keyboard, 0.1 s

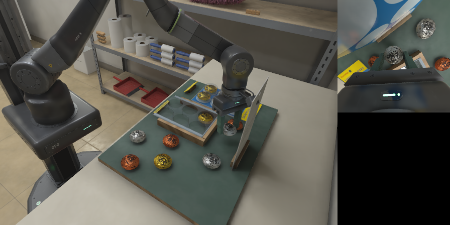R 211 493 528, 7 99 -12, -90 1 -44, 54. Base. Camera 573, 2 64 77, 100 -3 0

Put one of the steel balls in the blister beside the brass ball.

> a12 r3 w14 x6
